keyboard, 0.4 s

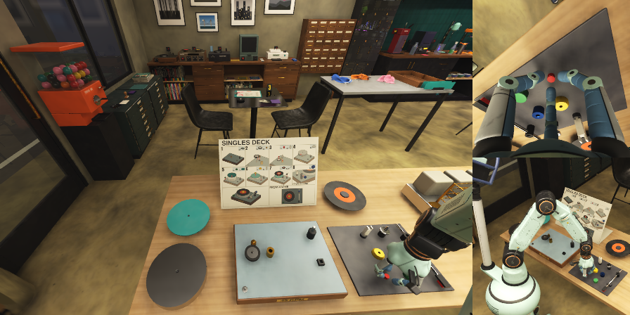R 478 650 243, 0 100 -1, -49 1 87, 26, tips 0 -21 147, 18 10 146, -18 10 146. Base. Camera 681, 0 61 79, 100 0 0

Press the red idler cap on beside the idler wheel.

> d1 f8 x14 thumb 0 10 0 index -7 -4 0 middle 6 -3 0
